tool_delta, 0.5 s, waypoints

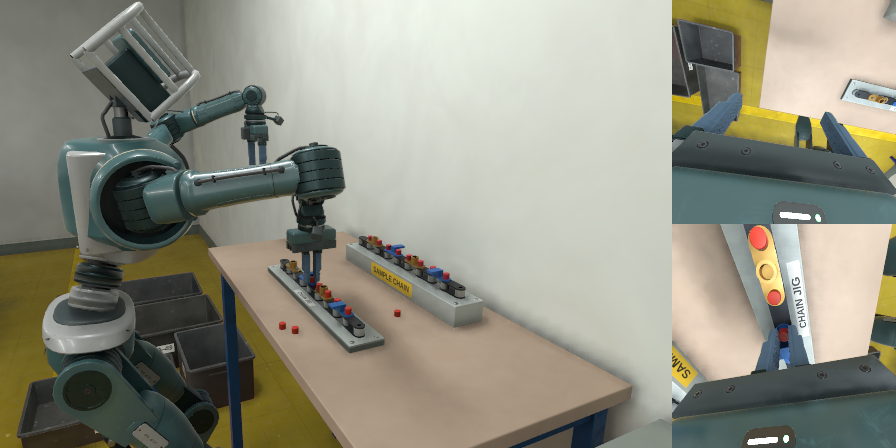R -59 411 1100, -1 100 0, -90 0 -43, 14. L -251 187 1527, 0 100 0, 42 0 -91, 110. Base. Camera 1316, 0 25 97, 100 0 0

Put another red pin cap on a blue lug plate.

R500500501500500500515 L500500500 B500500500
